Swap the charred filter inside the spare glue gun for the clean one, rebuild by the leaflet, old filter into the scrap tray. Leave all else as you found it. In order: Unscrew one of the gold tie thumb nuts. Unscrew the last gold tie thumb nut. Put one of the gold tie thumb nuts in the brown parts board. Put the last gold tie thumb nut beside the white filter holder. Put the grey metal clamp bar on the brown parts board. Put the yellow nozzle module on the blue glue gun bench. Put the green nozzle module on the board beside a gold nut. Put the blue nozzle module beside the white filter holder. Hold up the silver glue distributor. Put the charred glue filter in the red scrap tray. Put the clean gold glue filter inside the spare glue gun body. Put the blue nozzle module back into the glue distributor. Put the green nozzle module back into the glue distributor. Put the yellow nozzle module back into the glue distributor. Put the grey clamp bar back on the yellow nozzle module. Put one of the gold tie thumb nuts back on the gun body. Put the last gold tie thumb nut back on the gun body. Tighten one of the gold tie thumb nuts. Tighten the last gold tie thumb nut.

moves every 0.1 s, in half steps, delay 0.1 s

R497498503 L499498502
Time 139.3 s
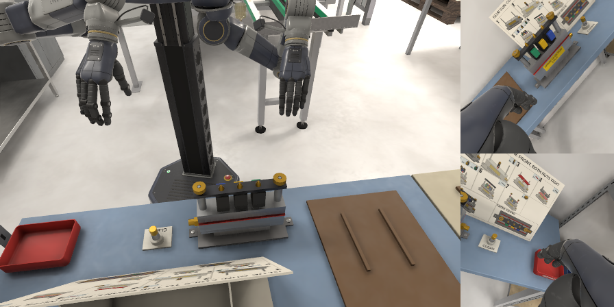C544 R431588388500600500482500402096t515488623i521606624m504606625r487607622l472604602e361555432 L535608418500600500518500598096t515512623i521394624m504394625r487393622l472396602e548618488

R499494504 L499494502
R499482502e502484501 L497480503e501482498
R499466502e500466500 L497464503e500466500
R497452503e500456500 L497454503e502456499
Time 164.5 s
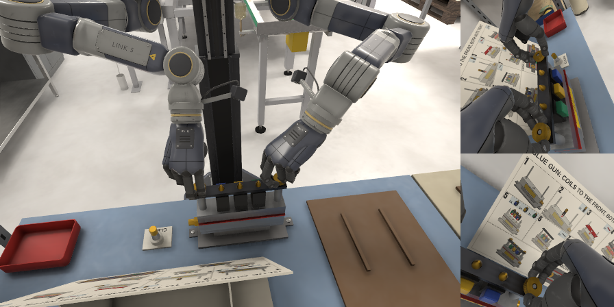C544 R480611344499600501506501400019t516529624i523563626m506563624r490543556l478542551e404541387 L523611349500600500586499552018t514470624i525437626m506436625r490458556l478458551e599567417

R501498504501424498500 L501496504500424500500
R501498504500428500500 L501496504500428500500i497516494
R501498502500432500500 L501496504498430499500
R501498502500432500500 L501496504498432499500
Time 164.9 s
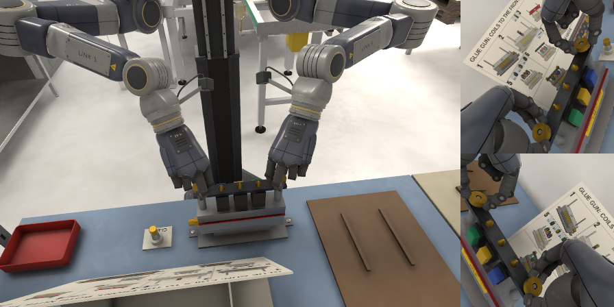C544 R480611344500600501559501419019t516529624i523563626m506563624r490543556l478542551e392544393 L523611349500600501543499590018t515470624i525437626m506437625r490457556l478458551e600559417

R501496502498430499500 L501496502500430500500
R501496502498428499500e507584491 L501496502500428500500
R501496502500426500500e522604487 L501496502498426499500e447490450
R501498502500416500500t501525491m499491496 L501496502501416498500
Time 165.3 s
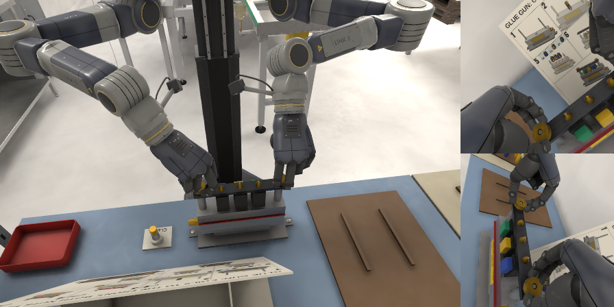C544 R480611344500600500592500460019t516529624i523563626m506562624r490543556l478542551e390557394 L523611349499600500491500600018t515470624i525437626m507437625r490457556l478458551e593558410

R501498502500404500500 L501496502501404498500e419500440
R501498502499396502500 L501496502500398500500e411502445
R501498502499394502500t500520494i499488496m500493498 L503498503500396500500t503479493i497512496m499509496
R501498502500408500500t500508498i500495499m500497499 L503498503501410498500t501492498i499505499m500503499
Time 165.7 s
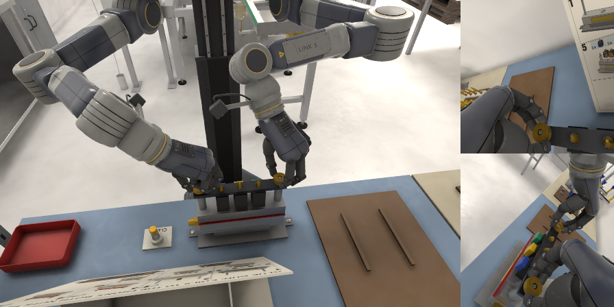C544 R480611344500600501596500529019t516529624i523563626m505562624r490543556l478542551e403568387 L523611349499600500429500570018t515471624i525437626m506438625r490457556l478458551e577557398

R501496502500432500500t500499500i500501500m500501500e574480473 L503496503501434498500t500501500i500499500m500499500e440424477
R501498504499498504500t500498500i499502500m500502500 L501496502500500500500t500501500i500498500m500498500e487376503
R501500504499568504500t499497500i499503500m500503500 L503496503499568502500t500502500i500496500m500497500e541420526
R498498506499600502500t500497500i499504500m500505500 L502500507502600501500t501502500i500495500m500496500
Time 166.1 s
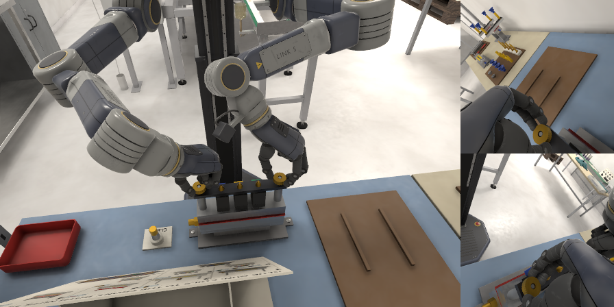C544 R481611344501600501577499564022t516527624i523565626m505563624r490543556l478542551e414566382 L523611348500600499407500537023t515474625i525436626m506436625r490457556l478458551e566545394

R499496504499606502500t501497500m500503500e413506547 L501500504500608500500t500503500i500495500m500495500r500501502l500500502
R499498502499602502500t500498500i500503500r500499502l500499501 L501500502500604500500t500502500i499497500r500502506l500501503
R502500501500594500500t499500500m501501501r500498504l500498503e445476533 L501500502500596500500r500502504l500501503
R502500501498588499500m501502501r500497504l501498506 L499500504499588502500t500499500r500501507l501502506
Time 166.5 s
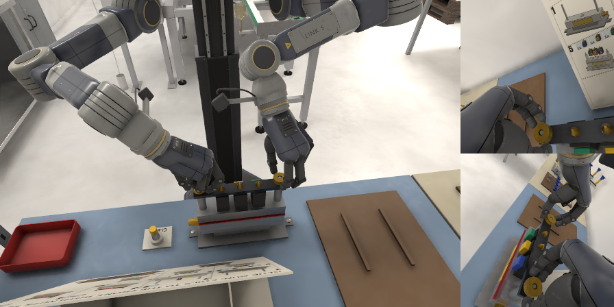C544 R480611344499600501600501493029t516524624i523569626m505567624r490543556l478542551e395568391 L524611349501600501458500591030t515476625i525431626m506431625r490458558l478458553e583541404

R499498502498582499500i501500499r500499506l501499503 L499498504499582502500r500501505
R499498504498576499500r500500504l500500502e493470504 L499498504499580502500r500501505e552518545
R501498504500574500500r500500502l500500502 L499498502499578502500r500500502
R501498502500572500500r500500502 L500498500499572502500r500500501l500500501
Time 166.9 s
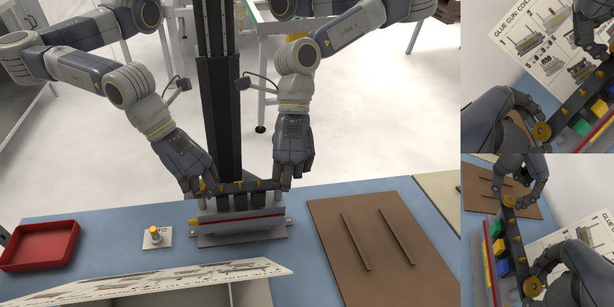C544 R480611344500600500576500435030t515524624i523570625m506569625r490540562l478540556e389560395 L524611349501600501520499598030t515476625i524431626m506431625r490460565l479461558e596543414

R500500500500570500500r500500502 L500498500497570503500e522538518
R500498500500570500500l500500502 L499498502497570503500
R501498502500572500500r500500502 L499496502499572502500e501576496
R501500504500572500500 L499498502500572500500e487600486
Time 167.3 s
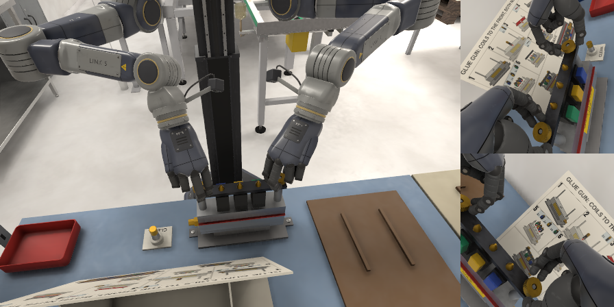C544 R480611344500600500532500405030t515524624i524570625m506569625r490540564l478540558e395556390 L524611349500600500568500573030t515475625i524431626m506431625r490460566l479461559e601551418

R499500502500580500500l501499501e570496463 L499500502498580499500e468594473
R499500502500592500500 L499500502500592500500
R499498502500602500500e599508463 L499500502500602500500
R499500504502606501500 L499500502498606499500
